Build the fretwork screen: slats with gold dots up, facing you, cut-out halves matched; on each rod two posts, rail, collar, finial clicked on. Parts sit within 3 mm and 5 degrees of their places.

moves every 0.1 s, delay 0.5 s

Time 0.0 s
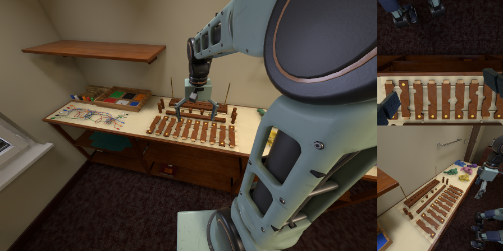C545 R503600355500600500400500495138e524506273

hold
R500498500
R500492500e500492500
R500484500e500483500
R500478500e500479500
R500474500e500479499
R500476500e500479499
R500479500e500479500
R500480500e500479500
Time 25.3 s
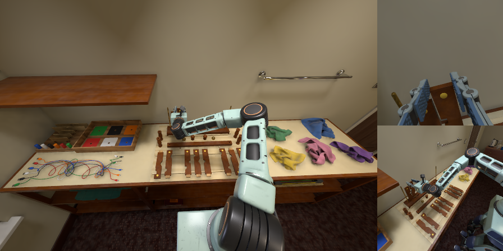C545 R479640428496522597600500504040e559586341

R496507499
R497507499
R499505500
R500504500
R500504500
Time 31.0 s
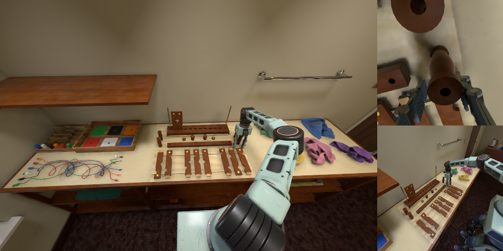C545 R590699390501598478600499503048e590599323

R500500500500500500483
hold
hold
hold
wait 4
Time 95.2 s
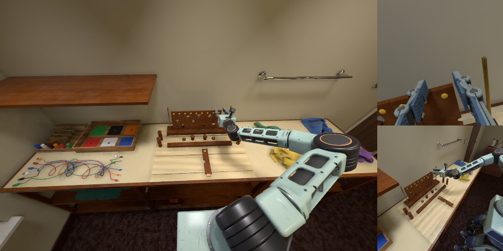C545 R553645425496523597600500504048e606582300

R479532479470507499500
R481533478469503500500e465484521
R483532478468500501500e475496518
R484530478468498502500e483508517
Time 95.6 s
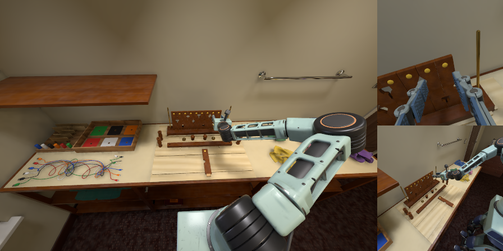C545 R545652413511550586599495490048e592563312

R484528477468496504500e492521517
R485524477468496507500e497532518
R485523478468496508500e497540519
R485525478469495509500e492547521
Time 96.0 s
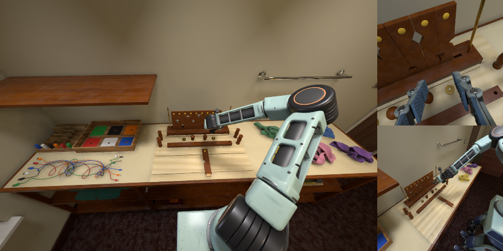C545 R536666404518582554598488485048e577556322

R488527482476495508500e490544518
R493528488485497505500
R497521494492498502500
R499509498
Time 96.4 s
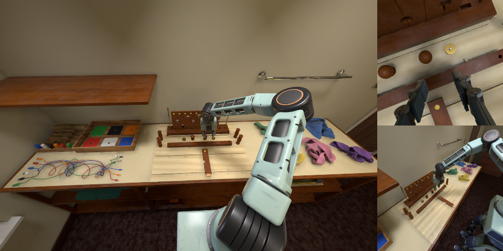C545 R529678395510599511599490496048e574569330

hold
hold
hold
R500510500
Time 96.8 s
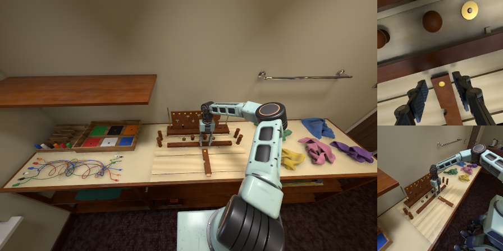C545 R525690388500598480600500503048e570585336

R501518500
R500520500
R500515500
R500508499
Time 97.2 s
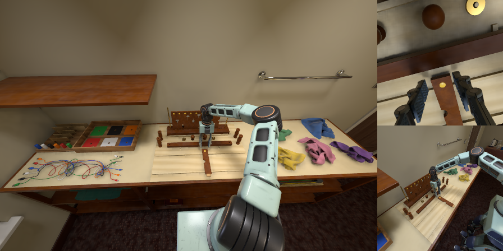C545 R525691388501598478600500504048e570585337

R500502500
R500500500
hold
R500500500500500500483
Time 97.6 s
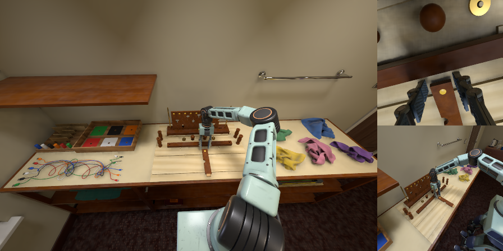C545 R525698388501598478600500504048e569589338

hold
hold
hold
hold
hold
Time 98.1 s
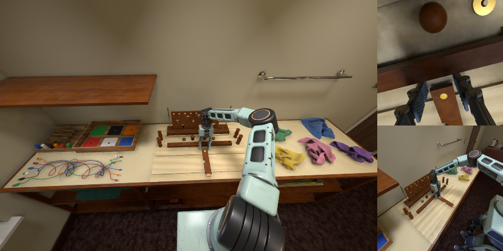C545 R525699388501598479600500504048e569590338

hold
hold
R500498500
R500487500
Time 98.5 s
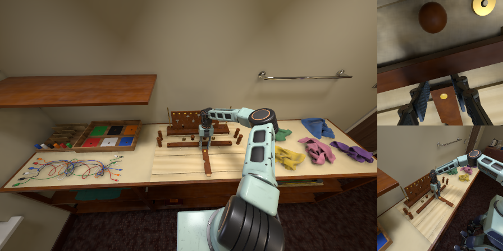C545 R525699388501598479600500504040e569590338

R501474501502500500500
R507462508511502498500
R513457514520504496500e520452478
R516456517526505494500e518448473
R518457519528505494500
